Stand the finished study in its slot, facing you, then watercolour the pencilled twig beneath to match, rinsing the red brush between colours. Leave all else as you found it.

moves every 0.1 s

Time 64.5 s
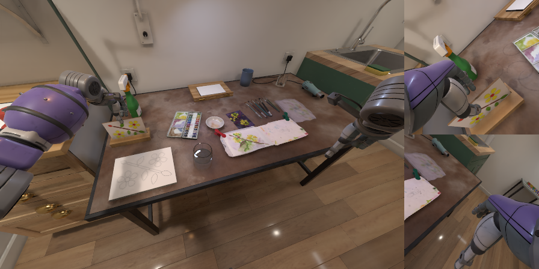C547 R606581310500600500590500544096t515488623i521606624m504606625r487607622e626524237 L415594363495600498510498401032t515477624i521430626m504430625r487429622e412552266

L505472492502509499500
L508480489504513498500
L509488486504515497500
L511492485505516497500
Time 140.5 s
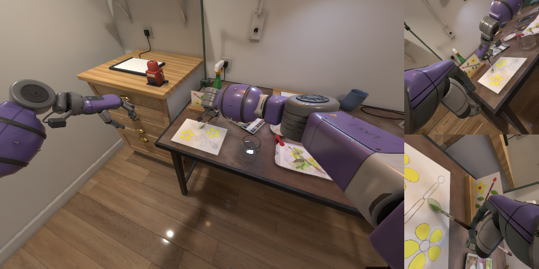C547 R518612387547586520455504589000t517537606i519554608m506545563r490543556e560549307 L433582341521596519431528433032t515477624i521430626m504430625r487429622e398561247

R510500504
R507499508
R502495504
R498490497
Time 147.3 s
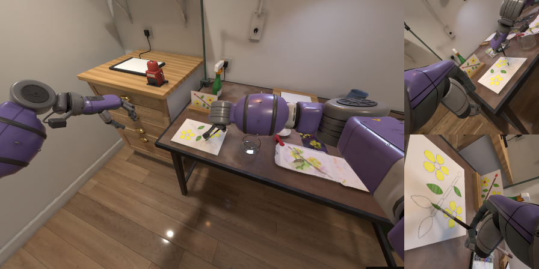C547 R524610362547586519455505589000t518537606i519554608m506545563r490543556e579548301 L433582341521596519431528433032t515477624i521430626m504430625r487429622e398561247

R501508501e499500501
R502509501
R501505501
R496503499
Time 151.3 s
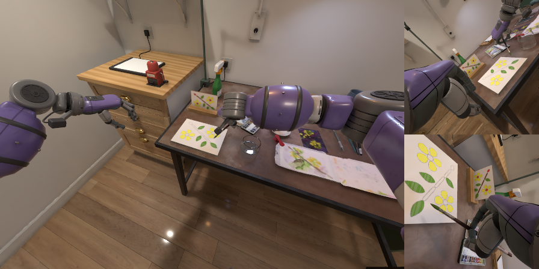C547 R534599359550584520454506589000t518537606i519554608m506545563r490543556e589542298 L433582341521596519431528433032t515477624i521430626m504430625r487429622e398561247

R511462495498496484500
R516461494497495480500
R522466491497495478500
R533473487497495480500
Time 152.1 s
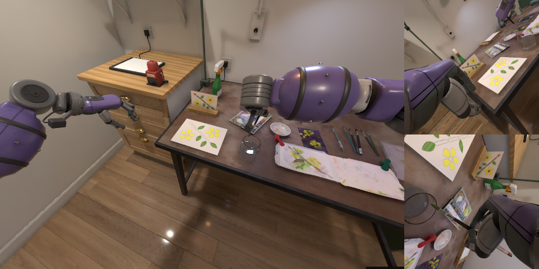C547 R559580349579556523454532583000t518537606i519554608m506545563r490543556e599532292 L433582341521596519431528433032t515477624i521430626m504430625r487429622e398561247

R511524490e506505494
R501533492e499508500
R496537493
R494536493
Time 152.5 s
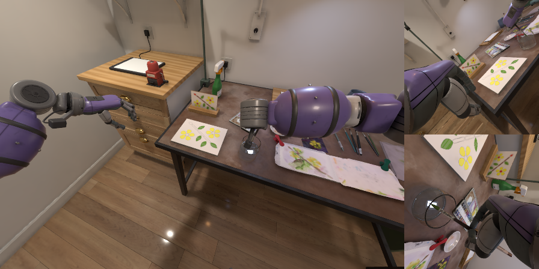C547 R559592347580556523454533582000t518537606i519554608m506545563r490543556e599536291 L433582341521596519431528433032t515477624i521430626m504430625r487429622e398561247

R497531493
R504515494
R510499496
R506492503
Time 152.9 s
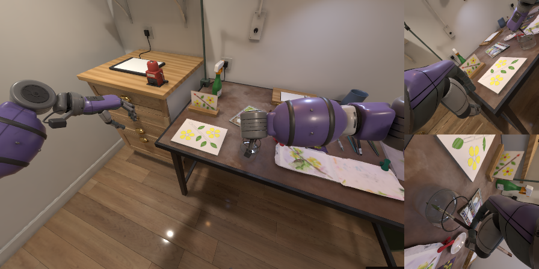C547 R561599344580556523454533582000t518537606i519554608m506545563r490543556e600539290 L433582341521596519431528433032t515477624i521430626m504430625r487429622e398561247

R496492510
R487498511
R486504507
R494509497
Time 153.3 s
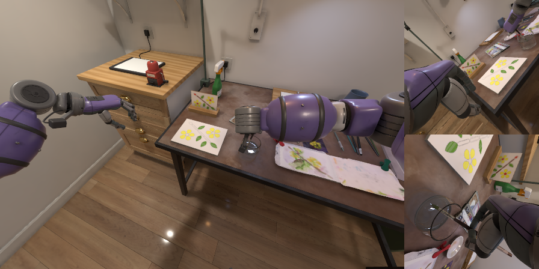C547 R557599348580556523454533582000t518537606i519554608m506545563r490543556e597539293 L433582341521596519431528433032t515477624i521430626m504430625r487429622e399561247

R505508490t499511495
R512502489
R513495494
R506491502e504492498
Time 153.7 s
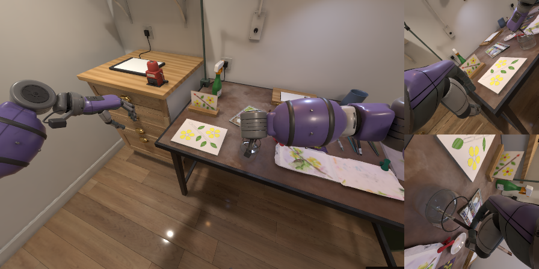C547 R561599344580556523454533582000t518537606i519554608m506545563r490543556e600540290 L433582341521596519431528433032t515477624i521430626m504430625r487429622e398561247

R496492509
R488498511
R486505507
R494509497
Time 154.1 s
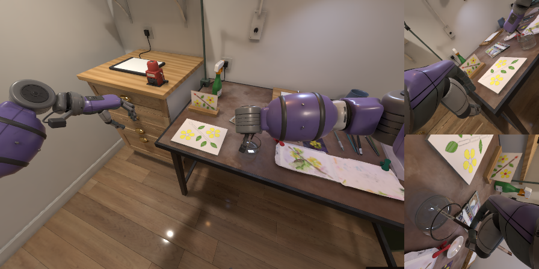C547 R556599347580556523454533582000t518537606i519554608m506545563r490543556e597539293 L433582341521596519431528433032t515477624i521430626m504430625r487429622e398561247

R504508490
R513502489
R514495494
R506491503
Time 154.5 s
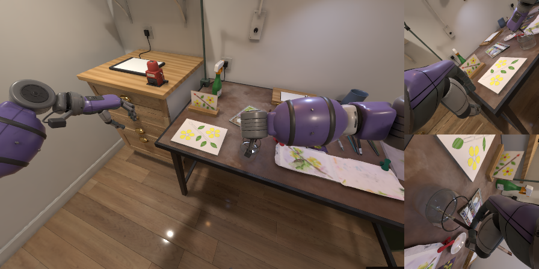C547 R561599344580556523454533582000t518537606i519554608m506545563r490543556e600539290 L433582341521596519431528433032t515477624i521430626m504430625r487429622e398561247

R495492510
R488498511
R486502507
R493492504
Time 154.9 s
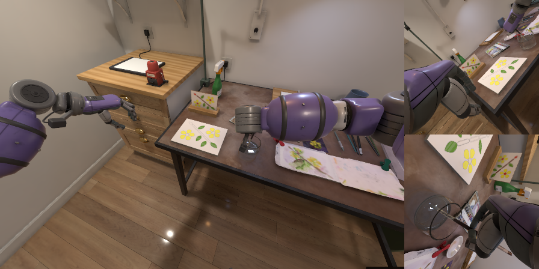C547 R557598348580556523454533582000t518537606i519554608m506545563r490543556e597539293 L433582341521596519431528433032t515477624i521430626m504430625r487429622e398561247

R503477503
R510465503e510483494
R511462503e511482493
R513465506501501501500e510486492
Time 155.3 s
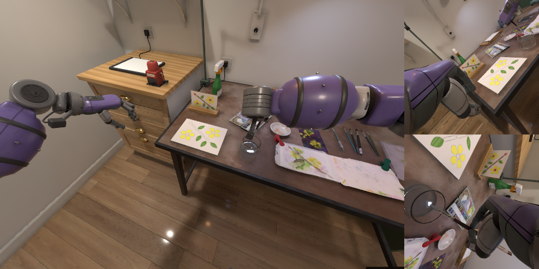C547 R560583349580556523453533582000t518537606i519554608m506545563r490543556e600533291 L433582341521596519431528433032t515477624i521430626m504430625r487429622e398561247

R517474511502503502500e511489491
R525485520505505504500
R532494528507507506500
R537502534508509508500
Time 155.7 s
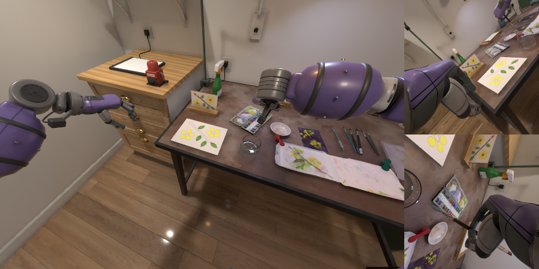C547 R571578358577560521459523588000t518537606i519554608m506545563r490543556e605531287 L433582341521596519431528433032t515477624i521430626m504430625r487429622e398561247

R539509536509510509500
R540515537509510509500
R539520536509509509500
R538523535510509508500
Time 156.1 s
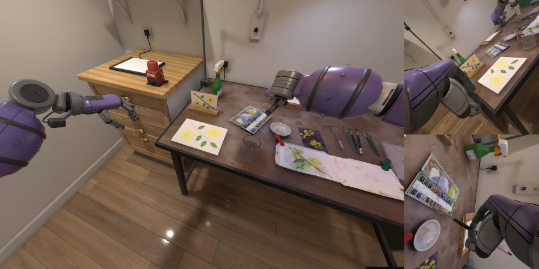C547 R586584371573566517469509595000t518537606i519554608m506545563r490543556e606533285 L433582341521596519431528433032t515477624i521430626m504430625r487429622e398561247

R537525534510509509500e495508504
R536526535509509509500e490508509
R535526534509509508500
R529529529508508507500
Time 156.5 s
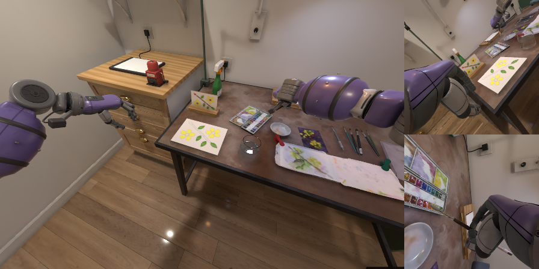C547 R603596387566573516484493598000t518537606i519554608m506545563r490543556e602537288 L433582341521596519431528433032t515477624i521430626m504430625r487429622e398561247

R522527522507505506500
R513527514504503504500
R505523506502501501500
R500515502501500500500
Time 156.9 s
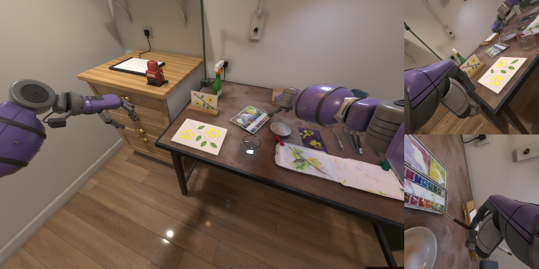C547 R607606392563575517488487598000t518537606i519554608m506545563r490543556e597543292 L433582341520596519431528433032t515477624i521430626m504430625r487429622e398561247

hold
hold
hold
hold
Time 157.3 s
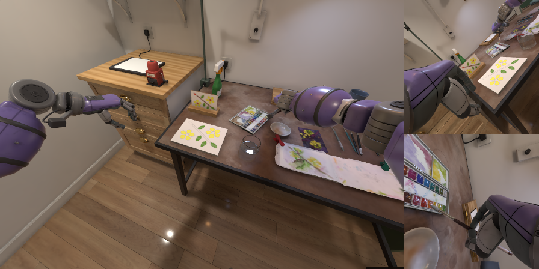C547 R607606392563575518488487598000t518537606i519554608m506545563r490543556e596544292 L433582341521596519431528433032t515477624i521430626m504430625r487429622e398561247

R500505501
R499509502
R499510502
R500508501
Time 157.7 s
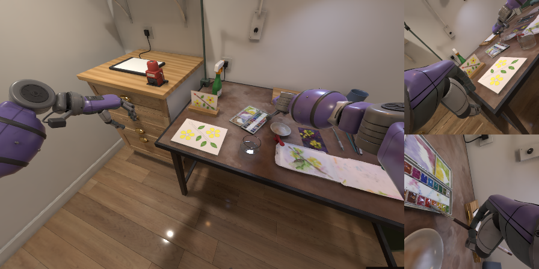C547 R607610393563575518488487598000t518537606i519554608m506545563r490543556e595546293 L433582341521596519431528433032t515477624i521430626m504430625r487429622e398561247

R501505500
R501503500
R500502500
hold
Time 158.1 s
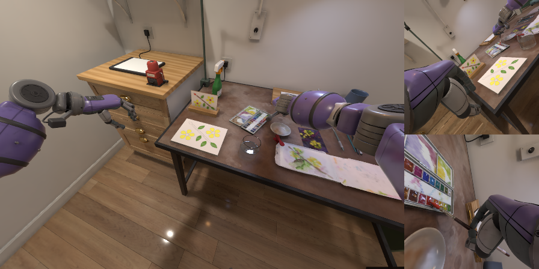C547 R608611393563575518488487598000t517537606i519554608m506545563r490543556e594547293 L433582341521596519431528433032t515477624i521430626m504430625r487429622e398561247

hold
hold
hold
hold
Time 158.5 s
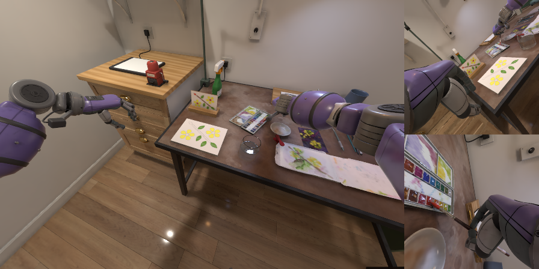C547 R607611393563575518488487598000t517537606i519554608m506545563r490543556e594547293 L433582341521596519431528433032t515477624i521430626m504430625r487429622e398561247

hold
hold
hold
hold
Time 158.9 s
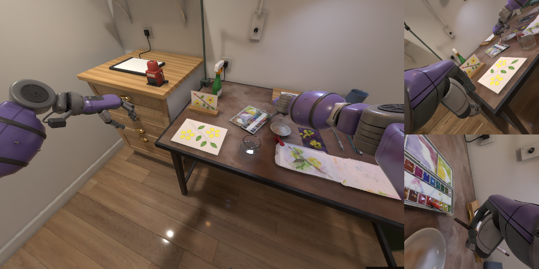C547 R607611393563575518488487598000t517537606i519554608m506545563r490543556e594547293 L433582341521596519431528433032t515477624i521430626m504430625r487429622e398561247

hold
hold
R500489500
R499478500
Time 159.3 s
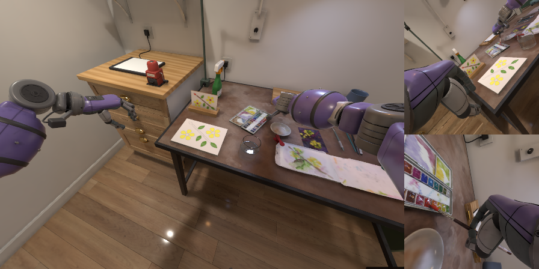C547 R607608393563575518488487598000t517537606i519554608m506545563r490543556e595546293 L433582341521596519431528433032t515477624i521430626m504430625r487429622e398561247

R492473500
R482476500500499501500e504486500
R467485500500498502500
R455494500500497502500
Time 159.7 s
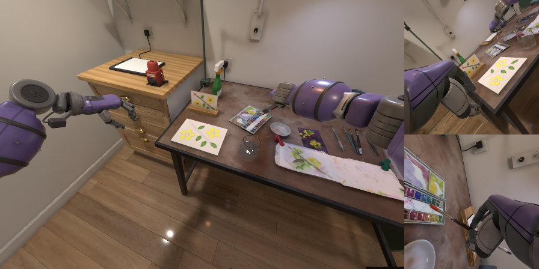C547 R597600393561577519486486598000t517537606i519554608m506545563r490543556e596541293 L433582341521596519431528433032t515477624i521430626m504430625r487429622e398561248

R445500500500496502500
R442501500500495502500
R441502500500495502500e480502513
R439502500500495502500e477502514
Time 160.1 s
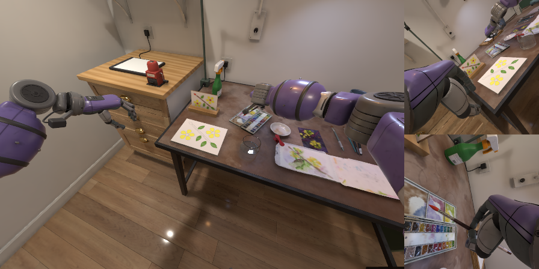C547 R573600393558578523480486597000t517537606i519554608m506545563r490543556e590543297 L433582341520596519431528433032t515477624i521430626m504430625r487429622e398561247

R440501500500496503500e475503514
R439501500499496503500e472504513
R441501500500496502500e469505513
R439502500500495502500e467505512
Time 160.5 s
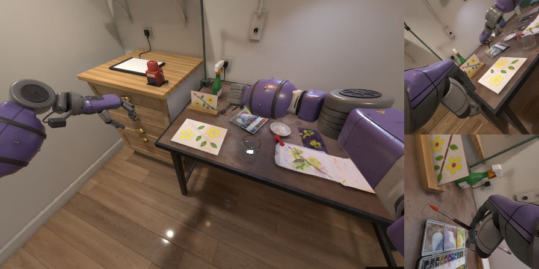C547 R547601393554580527475485596000t517537606i519554608m506545563r490543556e578544303 L433582341520596519431528433032t515477624i521430626m504430625r487429622e398561247

R440503500500495503500e465505511
R441501500500495503500e464503510
R441501500500495502500
R443502500500496502500
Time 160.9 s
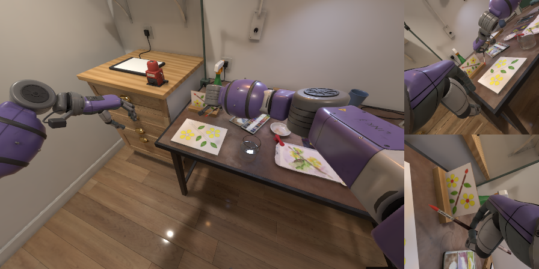C547 R522602394549582530469484594000t517537606i519554608m506545563r490543556e563546307 L433582341520596519431528433032t515477624i521430626m504430625r487429622e398561247

R449506500500496502500t501511495
R463511500500497502500
R477517500
R489520500
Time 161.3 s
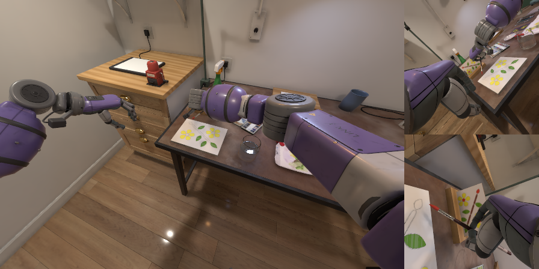C547 R508607394546583531466484593000t517537606i519554608m506545563r490543556e549550308 L433582341520596519431528433032t515477624i521430626m504430625r487429622e398561247

R497515500
hold
R500500500
hold
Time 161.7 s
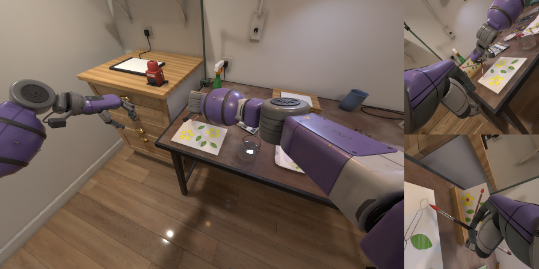C547 R507610394546583532466484593000t517537606i519554608m506545563r490543556e547552307 L433582341521596519431528433032t515477624i521430626m504430625r487429622e398561247

R500501500
R500504500500499500500
R500507500
R501508500
